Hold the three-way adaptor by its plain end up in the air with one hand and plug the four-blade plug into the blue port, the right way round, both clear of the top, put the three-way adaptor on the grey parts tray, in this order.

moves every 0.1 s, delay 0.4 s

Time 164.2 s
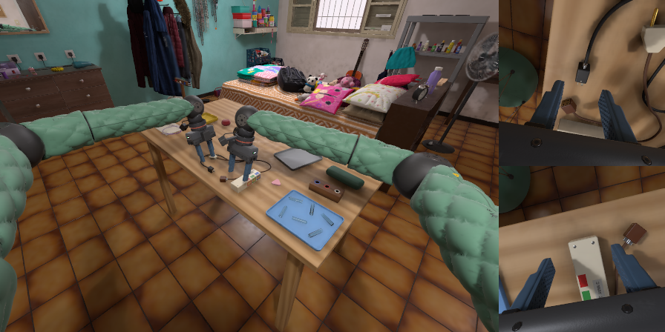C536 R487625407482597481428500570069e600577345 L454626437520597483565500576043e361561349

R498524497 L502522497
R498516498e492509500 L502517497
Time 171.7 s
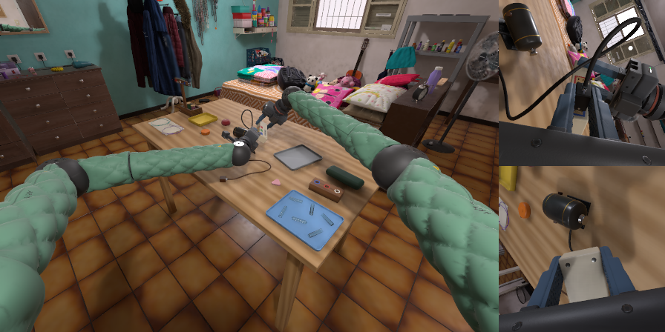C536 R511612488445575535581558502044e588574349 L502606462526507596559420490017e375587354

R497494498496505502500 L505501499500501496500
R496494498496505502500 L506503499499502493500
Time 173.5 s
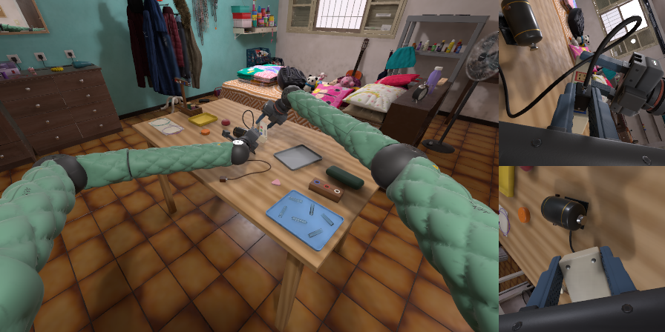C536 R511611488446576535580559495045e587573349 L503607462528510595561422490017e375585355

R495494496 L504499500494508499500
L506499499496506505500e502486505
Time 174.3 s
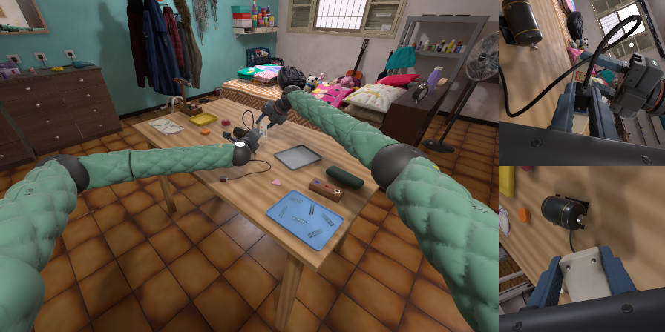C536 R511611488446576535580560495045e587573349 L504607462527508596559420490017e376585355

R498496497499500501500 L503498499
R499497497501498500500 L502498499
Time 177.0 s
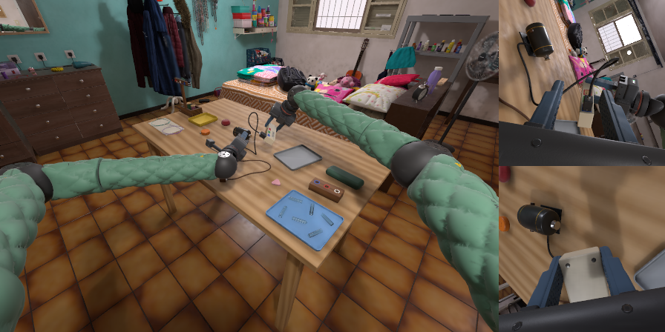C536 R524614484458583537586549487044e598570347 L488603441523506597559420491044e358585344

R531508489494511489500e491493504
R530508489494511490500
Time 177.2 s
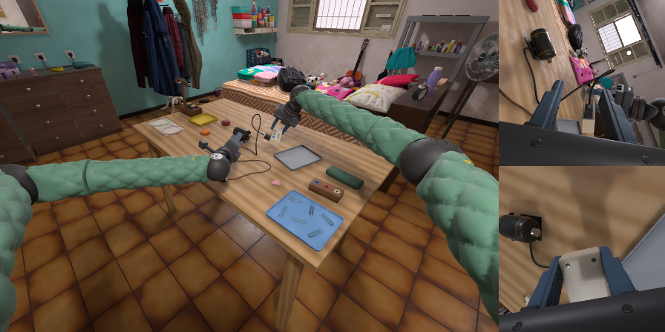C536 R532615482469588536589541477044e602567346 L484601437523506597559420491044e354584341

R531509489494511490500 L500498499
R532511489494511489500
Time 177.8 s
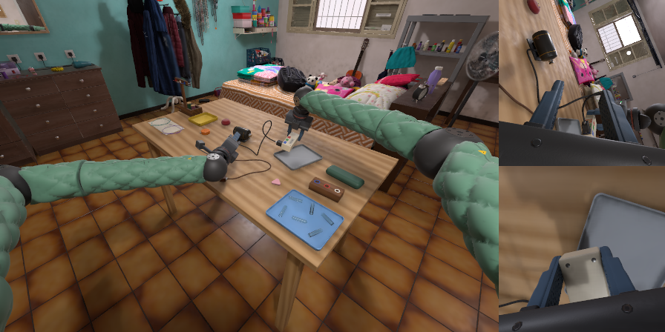C536 R552622476500596528586514452044e606561345 L483600436523506597559420491044e352583339

Re490505503
R502498498
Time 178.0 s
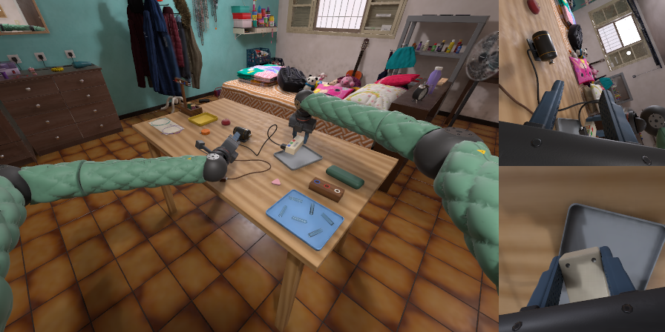C536 R559625474509597523583505445044e606561345 L482601436523506597559420491044e352583339

R500498498500500500500
hold
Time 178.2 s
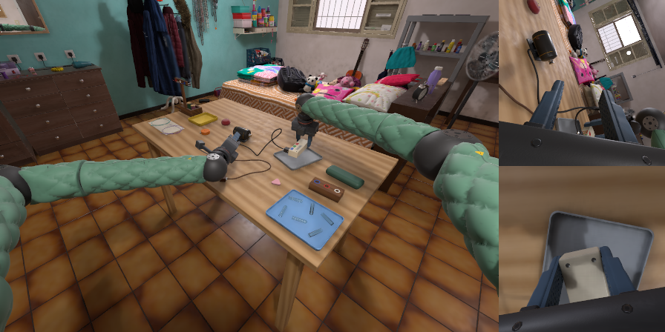C536 R563629473514597521581501441044e606562345 L482601436523506597559420491044e352583339

R500499499
R500503499
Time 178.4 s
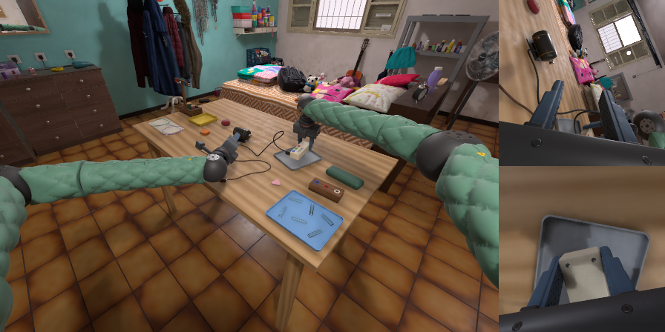C536 R565631473514597520581501441044e607563344 L482601436523506597559420491044e352583339

R500508499
R500514498501500499500
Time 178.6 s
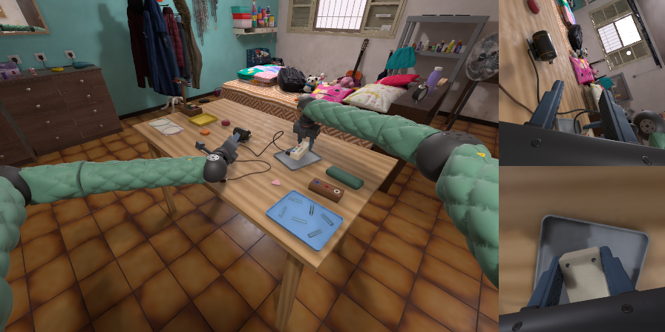C536 R565631473514597520581501441044e607563344 L482601436523506597559420491044e352583339

R500517498
R501512498500500500500
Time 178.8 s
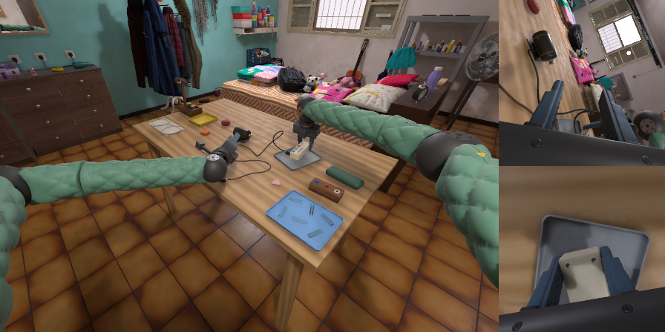C536 R565631473514597520581501441044e607563344 L482601436523506597559420491044e352583339

R501504499
R501499499
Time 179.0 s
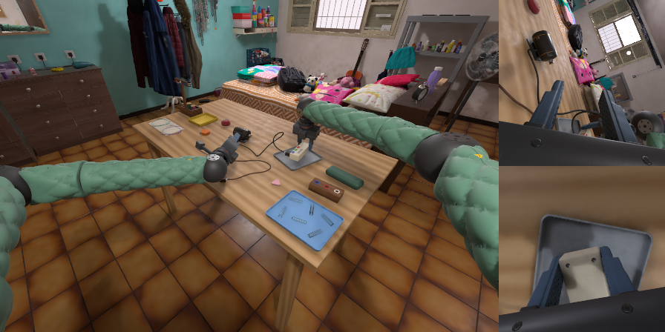C536 R565633473514597521581501441044e607564344 L482601436523506597559420491044e352583339

hold
hold
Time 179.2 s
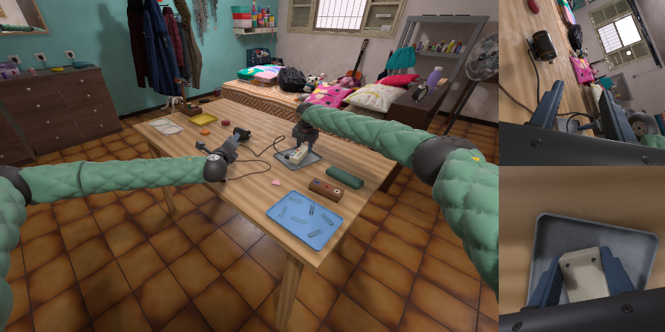C536 R565638473515597521581500441044e606566344 L482601436523506597559420491044e352583339

R501499499500500500516
hold
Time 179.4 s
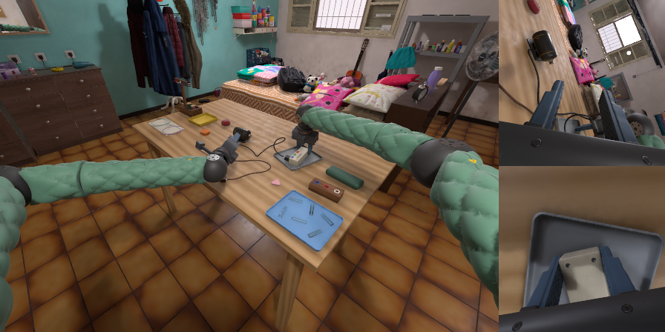C536 R565639473515597521581500441044e606567344 L482601436523506597559420491044e352583339

hold
hold
R500493497
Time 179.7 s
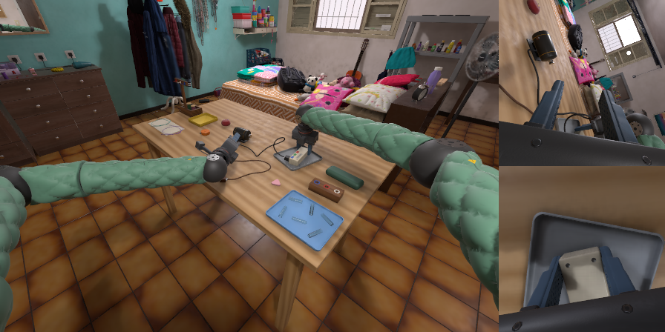C536 R565639473515597521581501441044e606567345 L482601436523506597559420491044e352583339

R500485496
R500475493
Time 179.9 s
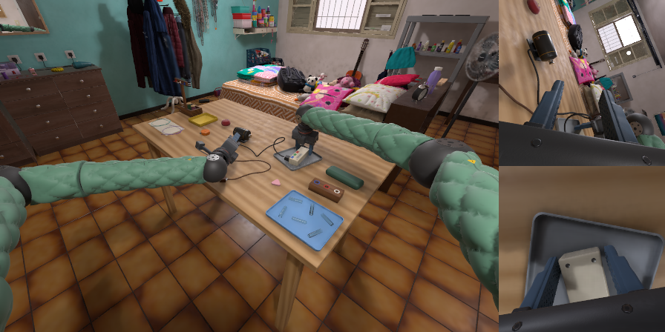C536 R565639473515597521581501441060e606568345 L482601436523506597559420491044e352583339

R500467488e502486501
R502463481
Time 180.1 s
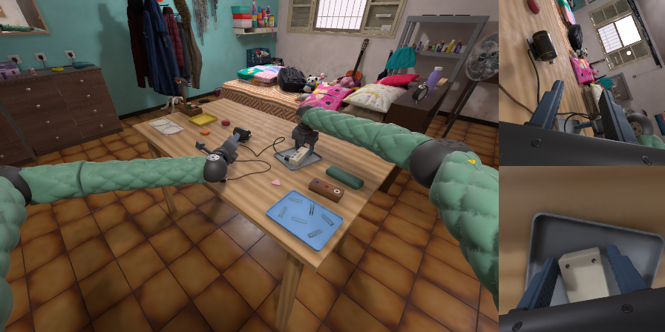C536 R565639473515597521581500441060e606568345 L482601436523506597559420491044e352583339

R505463475
R507467472500500500500
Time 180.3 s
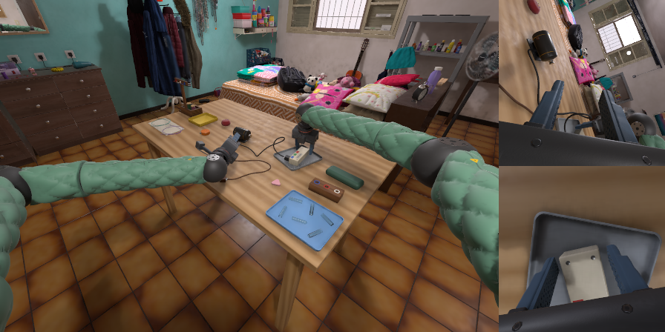C536 R565637472515597521581500441060e607566344 L482601436523506597559420491044e352583339

R508472472
R506477477
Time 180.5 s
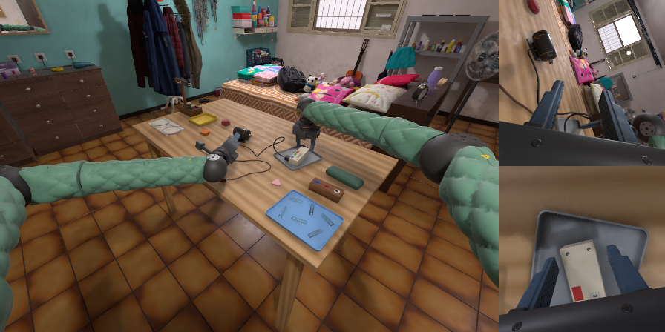C536 R564630470515597521581500441060e610562343 L482601436523506597559420491044e352583339

R504482484e506493496
R502489490
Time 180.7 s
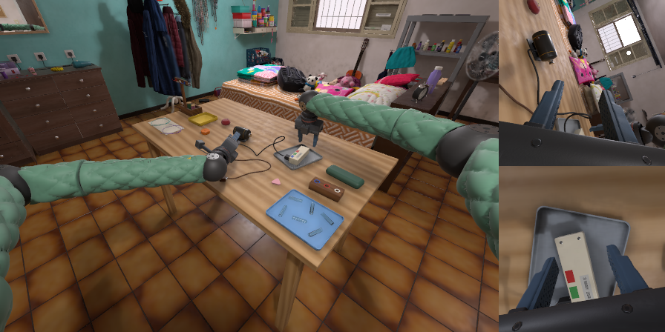C536 R565621465515597521581501441060e617557340 L482600436523506597559420491044e352583339

R501495495
hold
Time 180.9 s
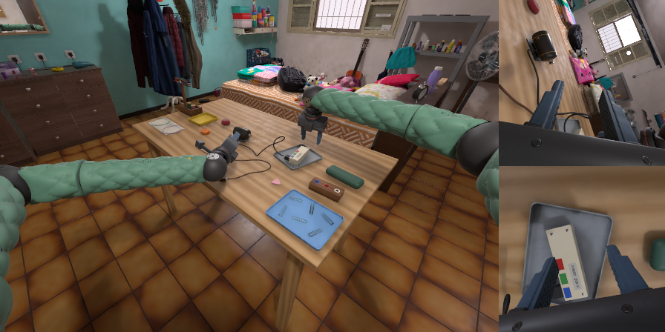C536 R567615459515596522581501441060e623554337 L482600436523506597559420491044e352583339

R501498499
hold
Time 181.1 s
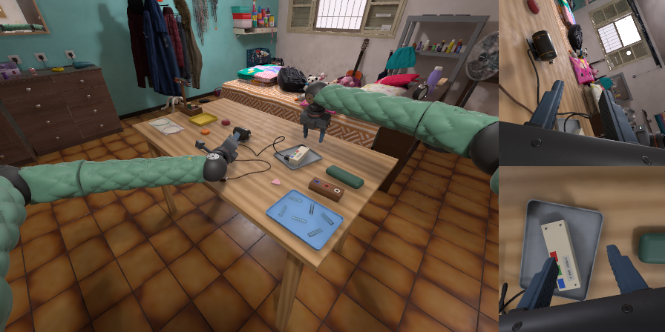C536 R567612456515596522581501441060e626552336 L482601436523506597559420491044e352583339

hold
hold
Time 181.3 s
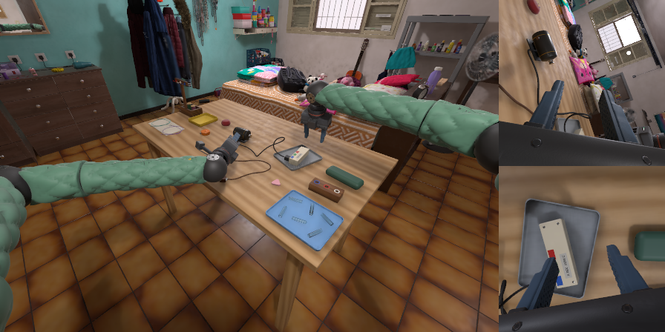C536 R568611455515597521581500441060e627551335 L482601436523506597559420491044e352583339

hold
hold
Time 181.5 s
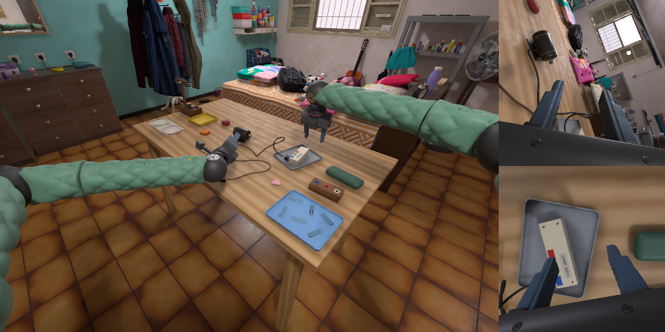C536 R568611455515597521581500441060e627551335 L482601436523506597559420491044e352583339

hold
hold
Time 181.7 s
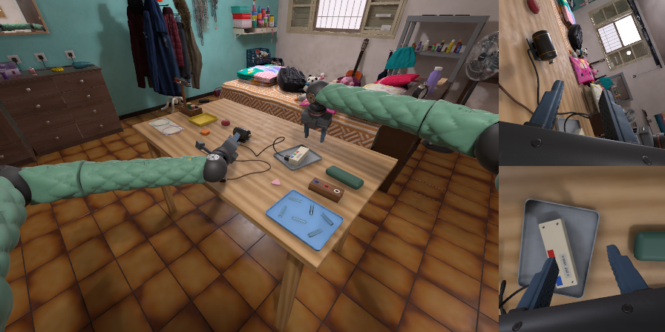C536 R568611455515597521581500441060e627551335 L482601436523506597559420491044e352583339

hold
hold
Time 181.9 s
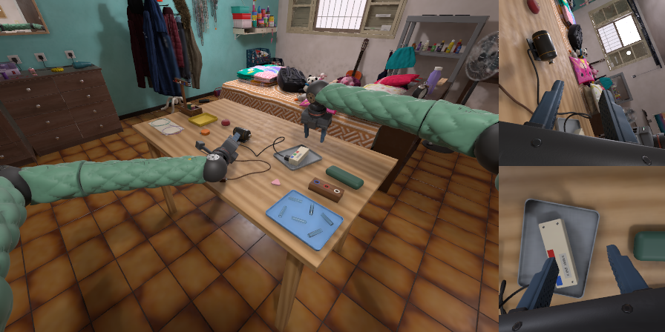C536 R568611455515597521581500441060e627551335 L482601436523506597559420491044e352583339

hold
hold
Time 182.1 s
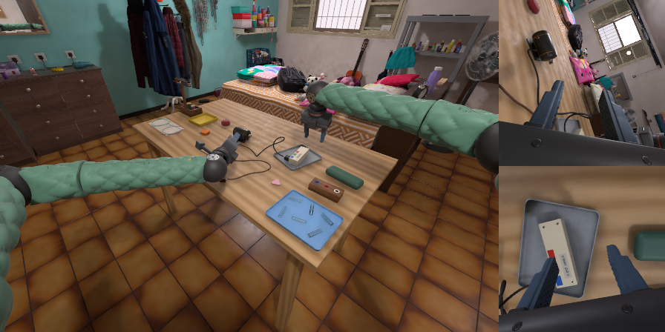C536 R568611455515597521581500441060e627551335 L482601436523506597559420491044e352583339

hold
hold
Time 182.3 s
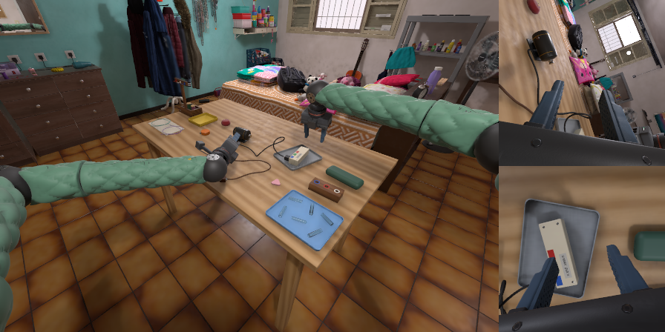C536 R568611455515597521581500441060e627551335 L482601436523506597559420491044e352583339

done
